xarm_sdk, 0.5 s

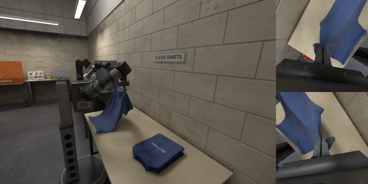R 467 -151 404, 20 23 -95, 90 -42 9, 3. L 473 146 404, 20 -23 -95, -94 -34 -11, 4. Base. Camera -84 -1366 722, 49 84 -24, 86 -50 2
right.set_servo_cartesian([467.2, -150.7, 403.9, 174.7, -16.8, 66.3])
right.set_gripper_position(22)
left.set_servo_cartesian([473.0, 146.4, 404.5, -173.4, -16.4, -72.0])
left.set_gripper_position(28)
base.move(0.0, 0.0, 0.0)

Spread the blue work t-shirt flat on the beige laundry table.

right.set_servo_cartesian([428.3, -150.1, 510.2, 173.7, -19.6, 68.0])
right.set_gripper_position(41)
left.set_servo_cartesian([434.9, 147.0, 511.7, -172.5, -19.6, -72.2])
left.set_gripper_position(46)
base.move(0.1, 0.0, 0.0)
